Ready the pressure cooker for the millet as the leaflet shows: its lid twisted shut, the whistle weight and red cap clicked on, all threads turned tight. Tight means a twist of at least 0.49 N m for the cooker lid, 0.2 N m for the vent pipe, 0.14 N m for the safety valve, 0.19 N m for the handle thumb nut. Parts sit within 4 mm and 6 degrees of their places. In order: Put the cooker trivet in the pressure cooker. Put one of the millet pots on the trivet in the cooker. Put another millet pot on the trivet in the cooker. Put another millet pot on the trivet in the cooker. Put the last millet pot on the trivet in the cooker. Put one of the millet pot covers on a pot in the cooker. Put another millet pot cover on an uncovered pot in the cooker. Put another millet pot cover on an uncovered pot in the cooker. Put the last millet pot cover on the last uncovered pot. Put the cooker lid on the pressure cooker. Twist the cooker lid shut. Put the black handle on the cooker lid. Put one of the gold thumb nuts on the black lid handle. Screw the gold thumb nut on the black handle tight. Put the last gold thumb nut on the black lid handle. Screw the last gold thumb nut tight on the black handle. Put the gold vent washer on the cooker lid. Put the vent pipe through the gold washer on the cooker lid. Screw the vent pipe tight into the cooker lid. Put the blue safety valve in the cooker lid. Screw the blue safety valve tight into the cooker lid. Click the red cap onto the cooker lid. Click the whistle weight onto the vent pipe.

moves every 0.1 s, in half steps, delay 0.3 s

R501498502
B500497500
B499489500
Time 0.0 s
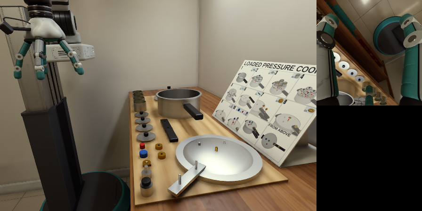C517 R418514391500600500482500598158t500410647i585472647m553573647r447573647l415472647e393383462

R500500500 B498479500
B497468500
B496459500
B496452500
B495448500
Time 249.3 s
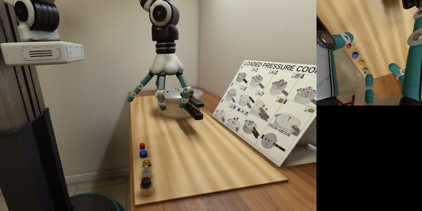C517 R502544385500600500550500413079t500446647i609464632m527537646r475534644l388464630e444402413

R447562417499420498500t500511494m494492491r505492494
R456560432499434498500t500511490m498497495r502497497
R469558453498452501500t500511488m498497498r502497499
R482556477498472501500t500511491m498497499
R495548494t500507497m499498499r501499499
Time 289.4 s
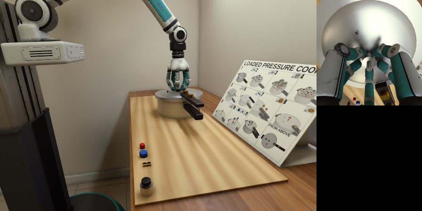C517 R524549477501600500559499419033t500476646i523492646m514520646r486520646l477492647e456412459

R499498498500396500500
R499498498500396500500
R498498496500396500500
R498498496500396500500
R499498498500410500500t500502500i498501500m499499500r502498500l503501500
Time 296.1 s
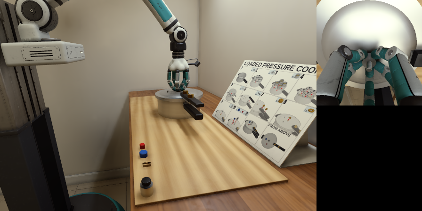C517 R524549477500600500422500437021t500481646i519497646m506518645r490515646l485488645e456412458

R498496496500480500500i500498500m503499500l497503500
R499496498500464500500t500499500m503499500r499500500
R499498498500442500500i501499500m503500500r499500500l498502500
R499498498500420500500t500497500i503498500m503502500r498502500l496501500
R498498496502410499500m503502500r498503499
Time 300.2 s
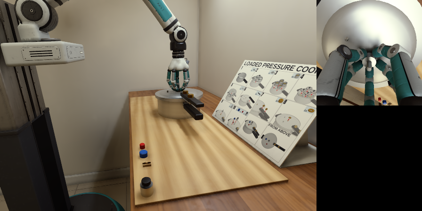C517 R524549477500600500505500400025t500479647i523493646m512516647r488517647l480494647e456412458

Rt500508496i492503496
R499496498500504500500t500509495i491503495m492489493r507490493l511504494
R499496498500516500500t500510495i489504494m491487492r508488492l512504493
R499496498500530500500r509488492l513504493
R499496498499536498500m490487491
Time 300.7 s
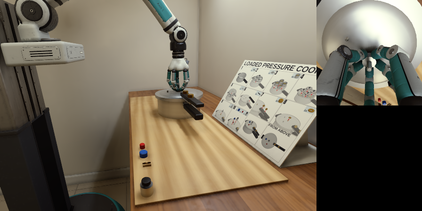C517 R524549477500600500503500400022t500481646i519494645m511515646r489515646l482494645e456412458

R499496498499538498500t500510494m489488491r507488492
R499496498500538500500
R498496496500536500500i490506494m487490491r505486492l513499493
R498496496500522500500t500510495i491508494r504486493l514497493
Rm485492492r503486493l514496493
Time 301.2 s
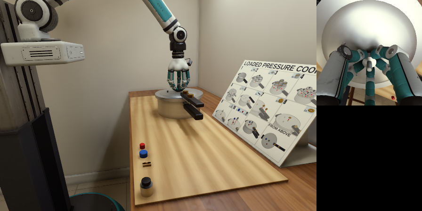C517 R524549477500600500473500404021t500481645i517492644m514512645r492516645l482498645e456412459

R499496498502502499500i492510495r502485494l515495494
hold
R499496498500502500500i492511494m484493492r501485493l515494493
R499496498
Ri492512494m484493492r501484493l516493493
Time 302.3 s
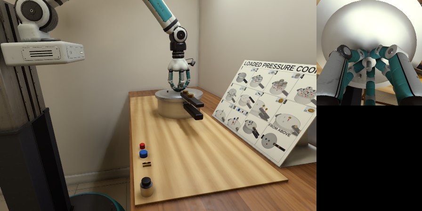C517 R524549477500600500464500407023t500480646i518491645m512515646r492517646l480497646e456412458

Rt500497500i503500500m502502500r498501500l498498500
Rm502502499l498498499
R496494497m501502500r498501500
R496472497i500499500m500501500r499501500l499500500
R496446497i500501501m500502501r498501500l499499501
R497430495t500499500i502501501m500502500r497501500l499498501
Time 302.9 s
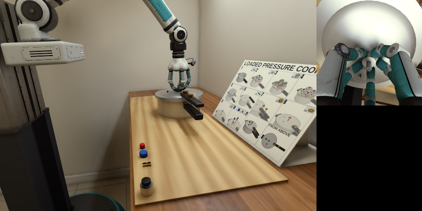C517 R524549477500600500463500407029t500476646i521491645m515517645r490519646l478496645e456412458

R494428487500494500500t500497501i504501502m501504501r495502501l498497501
R485454459500470500500l498497501
R472486427500446500500i503500501
R464510402501432502500t500499500l498499500
R459522391500424500500i502500500
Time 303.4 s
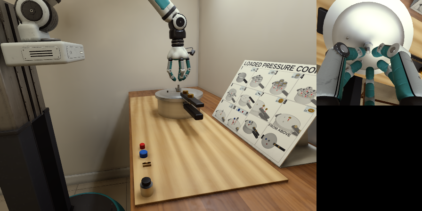C517 R522534474501600500472500404035t500474647i523491646m515520646r486521646l476493646e449403455

R455530388500418500500
R456532390498418501500
R458536389498418501500
R458538389500418500500
R456538390500420500500
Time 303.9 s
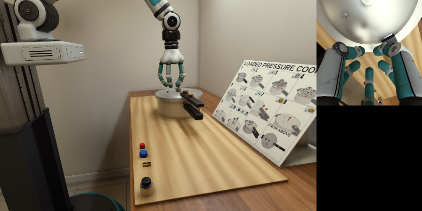C517 R512540446500600500539500408037t500473647i526491646m515521647r485521647l474492646e447399442

R456536390497420499500
R457536392497420499500
R458538394498420501500
R459538396498422501500
R461536396500422500500
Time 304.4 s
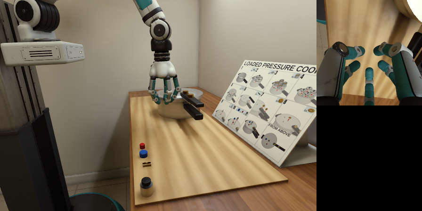C517 R501550417501600500591500459037t500473647i526491646m515521647r485521647l474492646e448401427

R460534397500422500500
R460534397498422501500
R458534398497424499500
R465530413497434499500
R474522437498452501500
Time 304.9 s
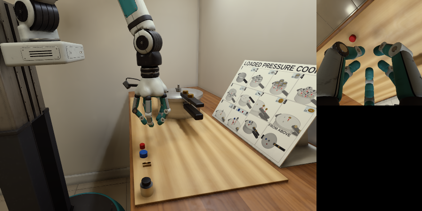C517 R491560389500600501596500529037t500473647i526491646m515521647r485521647l474492646e448408409

R485512465498470501500
R493504486
R496498497499496498500
hold
R496498502500500500500
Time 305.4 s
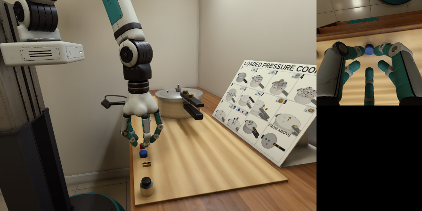C517 R485566374500600500578500563037t500473647i526491646m515521647r485521647l474492646e446412400

R498498501
R498498501t500501500
R498514501m499499500r500499500
R497540504t500504498i495502498m496495498r503495498l505501498
R497550504t500502500i499501500m499499500r501499500l501500500
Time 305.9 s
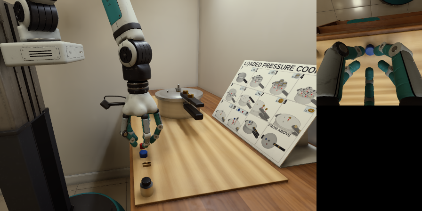C517 R485566374500600500578500563037t500473647i526491646m515521647r485521647l474492646e446412399

R498542501t500504500i496502500m498497500r503497500l504501500
R498524501t500503501m498498501r502498501l502501501
R498510501t500504501i496501501m498497501r502497501l503501501
R498502501t500505500i496501500m497496500r503496500l504501500
Rt500505500i496501500m497495500r503495500l504501500
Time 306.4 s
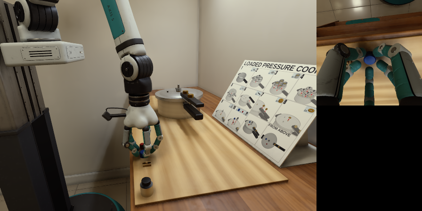C517 R485576374500600500578500563029t500477646i523493646m513518646r487518647l477493646e450420397

Rt500502500i495502500m498497500r503495500l505502500
Rt500500499i495502500m500499499r500499499l504502500
Rt500503499i499500500m498497499r502497499l501500500
R497482504t500506497i495502497m495493496r505494496l505501497
R499458507500496500500t500510496i490503494m492489494r508489494l509503494
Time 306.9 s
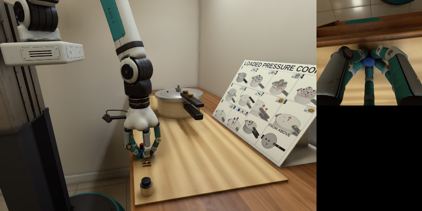C517 R485576374500600500578500563023t500480648i519494648m511516648r489515648l481494647e451420397

R508444530500482500500t500511495i487504492m491487492r509487492l512504493
R517446563500462500500r509488492
R525452590500444500500
R530456605500436500500
R532458609500432500500
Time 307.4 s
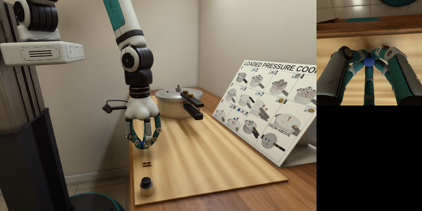C517 R487567381500600500568500573020t500481647i518494646m511515647r489514647l482494646e449412403

R532460609500430500500
R532460609500430500500
R532460609502432499500
R532460609502432499500
R532460609501432502500
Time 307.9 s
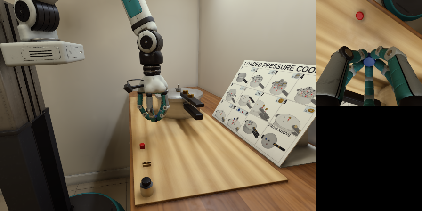C517 R496556409500600499512501599020t500481647i518494646m511514647r489514647l482494646e449404422

R532460609501430502500
R532460609502430499500
R532460609502432499500
R532462609502432499500
R533464606503432501500
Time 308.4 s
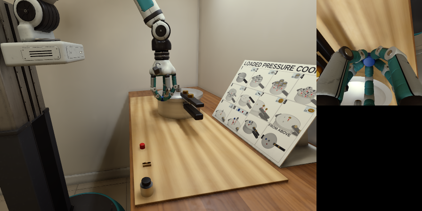C517 R505546439500600499450501587020t500481647i518494646m511514647r489514647l482494646e447399439

R530466601501434502500
R525472584500446500500
R518480560502460499500
R513488545502470499500i489505494m491489493
R513494540502472499500
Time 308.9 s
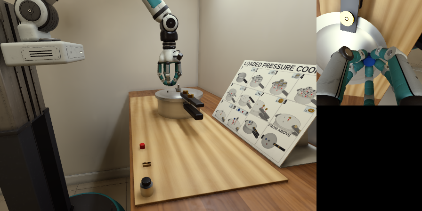C517 R513537466500600499410500544020t500481647i518494646m511514647r489514647l482494646e446399452

R516496552502466499500
R519498567502458499500
R519500567500458500500
R514500549500468500500
R509508533502478499500
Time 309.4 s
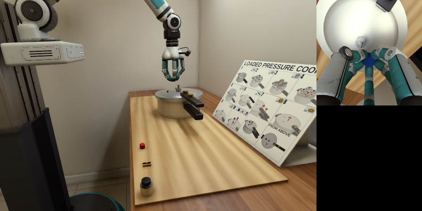C517 R519535483500600500400500509020t500481647i518494646m510515647r489514647l482494646e447402459

R508516527502480499500
R505516520500486500500
R503508510500494500500
R500500500502498499500r510489493
R498498496
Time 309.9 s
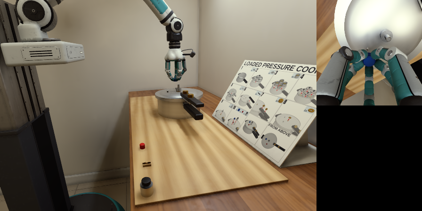C517 R521539491500600499400500490020t500481647i518494646m510515647r489514647l482494646e450407464

hold
R499498498500500500500
hold
hold
hold
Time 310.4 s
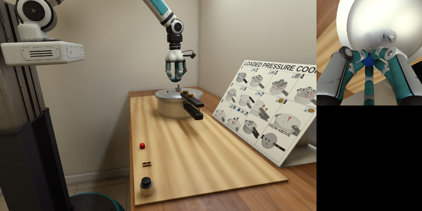C517 R521539492500600500401500489020t500482647i518494646m510515647r489515647l482494646e450408464

R496498497
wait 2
R498502496
R498516496i488503494m492488493r510489492l510504495
R500528496
R501532497
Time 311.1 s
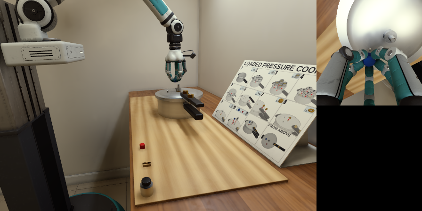C517 R521539492500600500401500489020t500482647i518494646m510515647r489515647l482494646e450408464

R498530496
R496522497
R496514497
Ri488505493m491488492
R499500498
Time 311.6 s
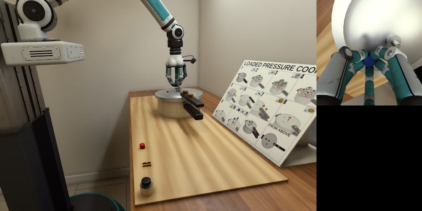C517 R522547491500600500401500489020t500481647i518494647m511514647r490515647l482495646e454412465

hold
hold
hold
hold
R499500498
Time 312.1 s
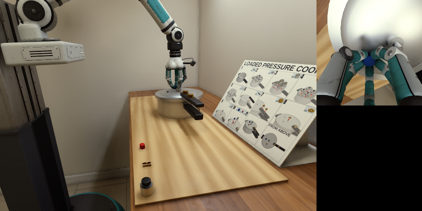C517 R521548491500600500401500489020t500482647i518494646m511514647r490515647l482495646e454413466

R499504498500508500500
R499504498500544500500
R499504498500582500500m490489492r508488492l511502494
R499504498500602500500
R499502498500608500500i489506494m489489492l511501495
R499502498500610500500
R499502498500608500500
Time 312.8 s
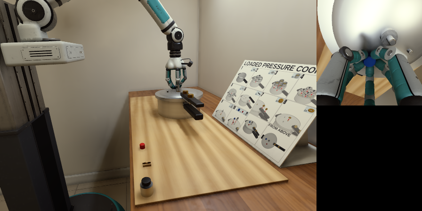C517 R522548491500600500407500538020t500482647i518494646m512514647r490515647l483495646e454413466

R499502498500608500500
R499502498502608499500
R499502498502608499500
R499502498500608500500
R499502498500608500500
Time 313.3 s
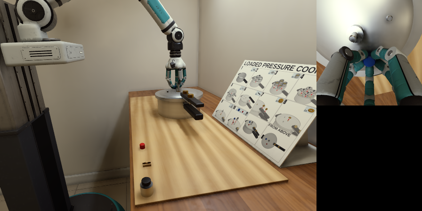C517 R522549491500600500480500598020t500482647i518495646m511515647r490515647l483494646e454413466

R499502498500608500500
R499502498500610500500
R499502498500610500500
R499502498500608500500
R499502498500608500500
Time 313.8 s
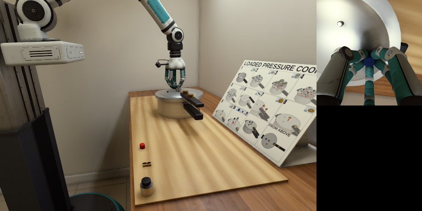C517 R522549491500600500571500571020t500481647i518495646m511514647r490515647l483494646e454414466

R496502497502608499500
R496502497501608497500i488504493m489490492r508489493l511503494
R499502498500608500500
R499502498500608500500
R496502497500608500500
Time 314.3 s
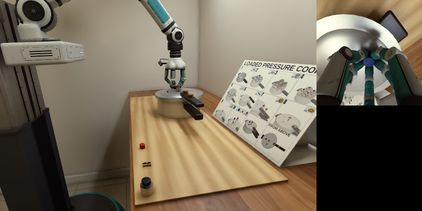C517 R522549491500600500598500480020t500481647i518495646m511514647r490515647l482494646e454413466

R496502497500608500500i490504494m491490493
R496502497500608500500
R496502497502610499500
R497502499502610499500
R497500499500608500500
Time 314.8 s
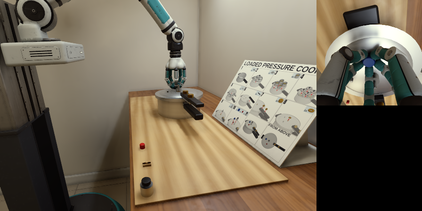C517 R522549491500600500538500408020t500481647i517494646m510515647r489515647l482494646e454414466

R497500499500608500500
R497502499500608500500
R497500499500608500500i490504495
R499500498500578500500t500505498i495502498m495495497r504495497l505501498
R499500498500532500500t500499500i499500500m499500500r499500500l500500501
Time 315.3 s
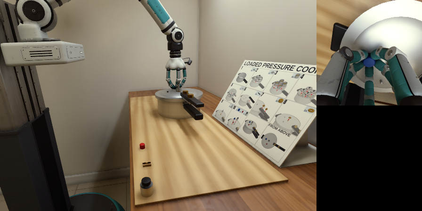C517 R522549491500600500444500417021t500482647i517495646m510515647r489515647l482494646e454413466

R497500499500494500500i501500500m500501500l499500500
R497500499500472500500t500499500r499500500
R497500499500446500500t500499499i501500499m500500499r500500499l499499499
R499500498500416500500t500498499i501499499m501500499r500501499l498499499
R498500496500398500500t500494500i505497499m504504499r498505499l495498500
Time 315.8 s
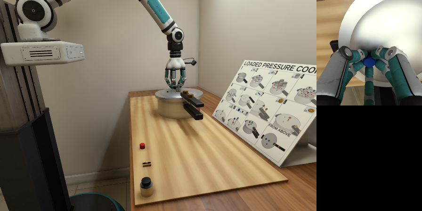C517 R522549492500600500426500433024t500480647i519495646m511517648r488516647l481494647e454414466

R498498496502394499500t500495500i506497500m504504499
R498498496502392499500t500497500i504498501m503503500r498504500l497499501
R498498496500392500500i501500501m501501500r499501500
R497498499500392500500
R497498499500392500500m500499500r500499500
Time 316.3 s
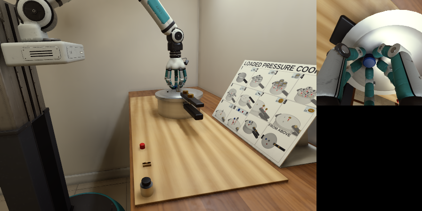C517 R522549492500600500505500400034t500475647i524492646m514521646r486520646l477492646e454413466

R499498498500392500500
R498498496500392500500
R498498496500392500500
R498498496500392500500
R499498498500392500500
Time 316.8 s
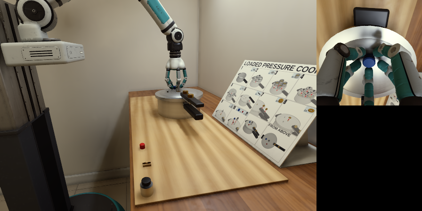C517 R522549492500600500586500450033t500475647i524492646m515520647r485519646l476492647e454413466

R499498498500392500500
R499498498500390500500
R499498498500390500500
R498498496500392500500
R498498496500392500500
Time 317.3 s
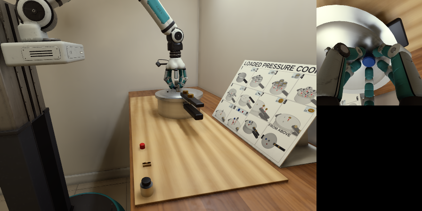C517 R522549492500600500589500545033t500475647i524492646m515520647r485519646l478492646e454413466

R497498499500392500500
R497498499500392500500
R496498497500392500500
R498498496500392500500
R499498498500392500500
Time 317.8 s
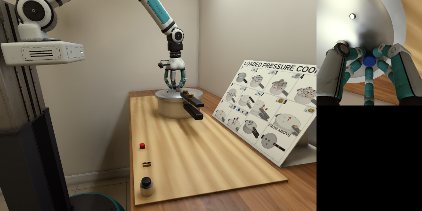C517 R522549492500600500510500599033t500475647i524492646m515520647r485519646l477492647e454413466

R499498498500392500500
R499498498500392500500
R498498496500392500500
R496498497500392500500
R496498497500392500500
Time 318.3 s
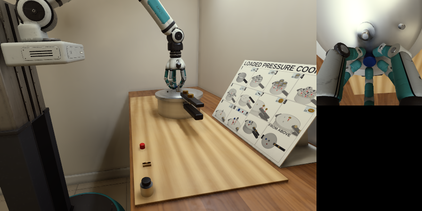C517 R522549492500600500422500563033t500475647i524492646m515520647r485519646l477492647e455414466

R499498498500416500500t500504500i497501500m498497500r502497500l504501500
R501498497502454499500t500505500i496500501m497496500r503496500l505502500
R499498498502484499500t500505500m497496500
Rt500505500i495501500m497496500r503496500l505502500
Rt500501499i498501499m498498499r502498499l502501499
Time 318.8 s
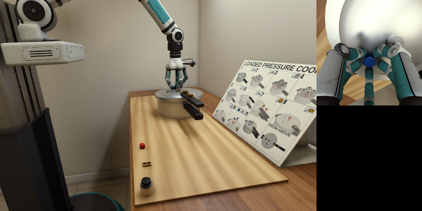C517 R522549492500600500401500489029t500478647i522493646m513518647r487518647l479493647e455414466

Rt500504497i494502496m496495496r504495496l506502496
Rt500507496i490503494m493491494r506492494l510503494
R498498496500528500500
R498496496500570500500t500506497
R499496498500598500500m494493495
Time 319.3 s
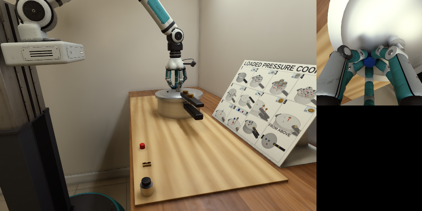C517 R522549492500600500401500487022t500481646i518494646m512515646r489515646l483495646e454414466

R499496498500606500500t500506497r506492495
R499496498500606500500i491504495m493492495l510503495
R499496498500606500500
R497496499500608500500l510502495
R497496499499608498500
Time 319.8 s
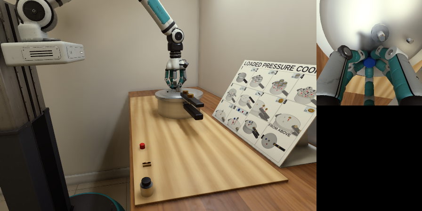C517 R522549491500600500423500564021t500482646i518494646m512515646r489515646l483495646e455414466

R499496498499608498500
R499496498500608500500
R499496498502606499500
R499496498502606499500
R499496498500608500500
